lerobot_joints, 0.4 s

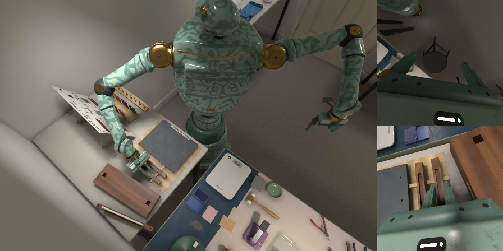R joints 39 66 -73 90 -74 26 -69, 451 -319 29, 42 53 -73, 79 -62 0, 19. L joints 44 111 -63 118 116 -75 31, 267 526 216, 0 0 -100, 0 100 0, 110. Torso joints 379. Base. Camera 805 -100 1156, -50 -2 -87, -3 100 0
{"right_j1.pos": 39.3, "right_j2.pos": 65.8, "right_j3.pos": -72.9, "right_j4.pos": 89.8, "right_j5.pos": -74.2, "right_j6.pos": 26.0, "right_j7.pos": -68.9, "right_grip.pos": 18, "left_j1.pos": 44.1, "left_j2.pos": 111.0, "left_j3.pos": -63.0, "left_j4.pos": 118.0, "left_j5.pos": 115.8, "left_j6.pos": -74.7, "left_j7.pos": 30.8, "left_grip.pos": 100, "t1.pos": 378.8, "forward.pos": 0.0, "left.pos": 0.0, "turn_left.pos": 0.0}

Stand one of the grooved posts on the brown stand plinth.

{"right_j1.pos": 46.9, "right_j2.pos": 73.8, "right_j3.pos": -74.8, "right_j4.pos": 101.0, "right_j5.pos": -83.8, "right_j6.pos": 29.9, "right_j7.pos": -55.0, "right_grip.pos": 0, "left_j1.pos": 44.1, "left_j2.pos": 111.0, "left_j3.pos": -63.0, "left_j4.pos": 118.0, "left_j5.pos": 115.8, "left_j6.pos": -74.7, "left_j7.pos": 30.8, "left_grip.pos": 100, "t1.pos": 378.9, "forward.pos": 0.0, "left.pos": 0.0, "turn_left.pos": 0.0}
